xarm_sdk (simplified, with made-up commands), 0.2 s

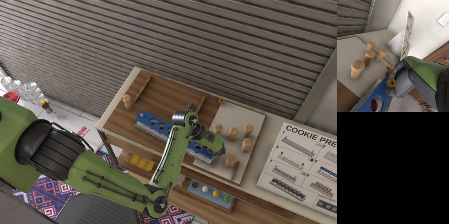R 438 -452 102, 0 0 -100, 15 -99 0, 25, tips 15 25 124, 24 65 125, 6 66 126, -10 43 56. Base. Camera -69 -581 1210, 45 27 -85, 46 -89 -4
arm.set_servo_cartesian([438.3, -451.7, 101.7, -179.8, 0.0, 8.8])
arm.set_gripper_position(223)
arm.move_thumb(15.4, 25.5, 124.4)
arm.move_index(23.9, 65.2, 125.1)
arm.move_middle(5.6, 66.1, 125.6)
arm.move_ring(-10.0, 43.4, 56.1)
base.move(0.0, 0.0, 0.0)

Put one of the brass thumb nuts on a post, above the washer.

arm.set_servo_cartesian([439.0, -451.6, 100.9, -179.7, 0.0, 9.1])
arm.set_gripper_position(294)
arm.move_thumb(15.4, 20.9, 124.4)
arm.move_index(23.9, 70.2, 125.1)
arm.move_middle(5.6, 71.1, 125.6)
arm.move_ring(-10.0, 43.0, 57.1)
